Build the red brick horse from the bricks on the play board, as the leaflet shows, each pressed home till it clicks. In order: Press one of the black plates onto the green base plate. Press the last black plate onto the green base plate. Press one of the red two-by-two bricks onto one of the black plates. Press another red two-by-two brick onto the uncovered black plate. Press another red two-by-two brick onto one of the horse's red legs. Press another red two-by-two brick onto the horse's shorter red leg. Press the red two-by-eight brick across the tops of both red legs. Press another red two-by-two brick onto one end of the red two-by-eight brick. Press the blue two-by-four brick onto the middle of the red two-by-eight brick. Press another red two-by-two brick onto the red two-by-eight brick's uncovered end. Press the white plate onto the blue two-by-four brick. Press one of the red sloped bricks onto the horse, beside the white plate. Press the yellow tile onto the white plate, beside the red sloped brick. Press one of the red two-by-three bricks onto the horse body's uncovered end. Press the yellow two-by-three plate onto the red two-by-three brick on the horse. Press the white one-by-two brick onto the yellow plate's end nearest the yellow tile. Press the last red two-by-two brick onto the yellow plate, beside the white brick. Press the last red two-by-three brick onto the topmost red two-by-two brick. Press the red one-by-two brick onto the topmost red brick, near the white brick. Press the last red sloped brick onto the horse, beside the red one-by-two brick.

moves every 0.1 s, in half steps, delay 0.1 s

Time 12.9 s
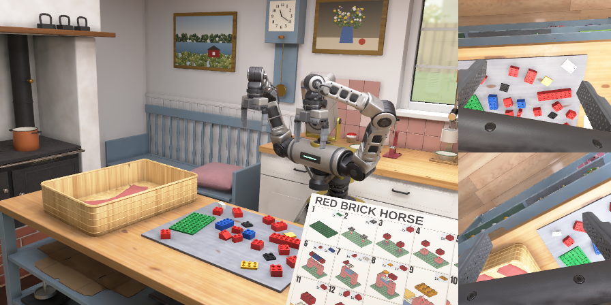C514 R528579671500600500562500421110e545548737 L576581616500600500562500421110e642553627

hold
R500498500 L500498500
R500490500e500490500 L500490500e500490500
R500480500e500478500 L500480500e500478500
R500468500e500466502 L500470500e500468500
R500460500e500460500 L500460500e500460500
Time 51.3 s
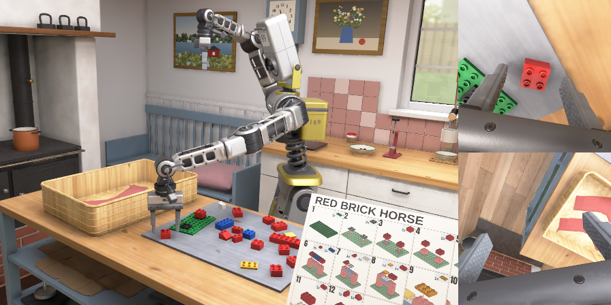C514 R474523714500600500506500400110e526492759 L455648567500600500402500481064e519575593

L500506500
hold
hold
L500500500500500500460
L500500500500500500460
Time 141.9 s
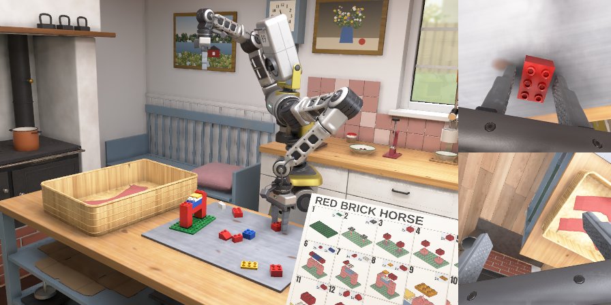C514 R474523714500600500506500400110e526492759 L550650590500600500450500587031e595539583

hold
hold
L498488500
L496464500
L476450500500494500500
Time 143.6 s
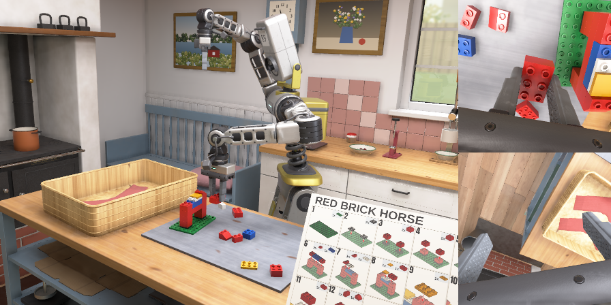C514 R474523714500600500506500400110e526492759 L490624587501600500417500556030e558563575

L408474496498480502500
L426484497498484502500
L452500497
L476510498
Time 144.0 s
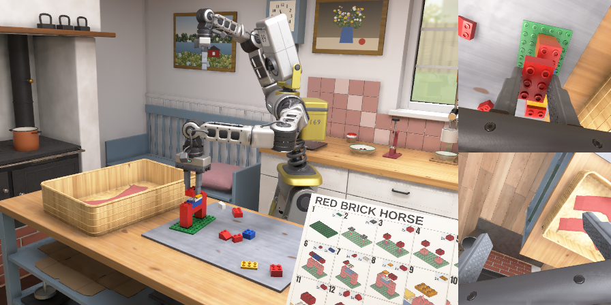C514 R474523714500600500506500400110e526492759 L471619586500600500411500545030e543568578

L490508498
L498502500
hold
L502500500500498500500
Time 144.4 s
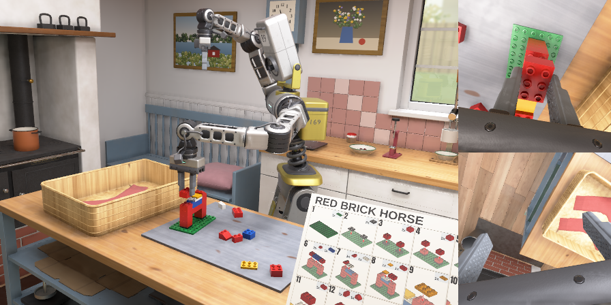C514 R475523714500600500506500400110e526492759 L470620586500600500411500545030e542569579

hold
L500500500500500500500
L500508500
L500526500
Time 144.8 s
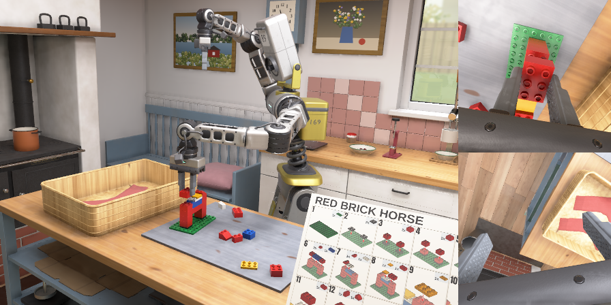C514 R474523714500600500506500400110e526492759 L470621586500600500410500544030e542569579

L498532500502500492500
L496522502506500480500
L496510502508500478500
L498506502504500488500
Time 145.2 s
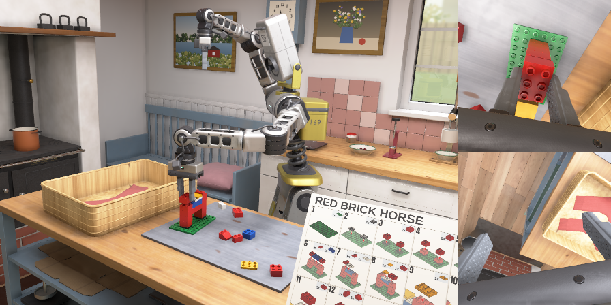C514 R475523714500600500506500400110e526492759 L470626586509600503411507544030e536571581

L502504500
L506502502
hold
L504502502
